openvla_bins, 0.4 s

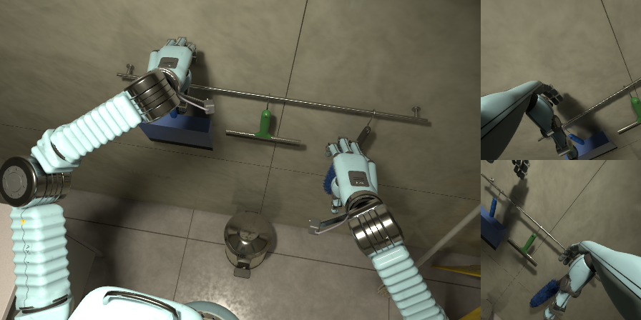R 206 43 861, -2 41 91, 5 -91 41, 108, tips 16 23 126, 25 155 127, 7 155 127, -11 156 122, -28 156 103. L -121 -172 866, -2 41 91, -5 91 -41, 108, tips 16 -23 126, 25 -155 127, 6 -155 127, -11 -156 122, -28 -156 103. Camera 2118, 2 -41 -91

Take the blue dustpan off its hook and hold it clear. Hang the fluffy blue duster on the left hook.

132 127 131 130 121 133 224 128 136 130 128 118 128 128 118 128 128 118 128 128 121 131 125 129 133 129 136 123 224 128 120 130 128 138 128 128 138 128 128 138 128 128 135 131
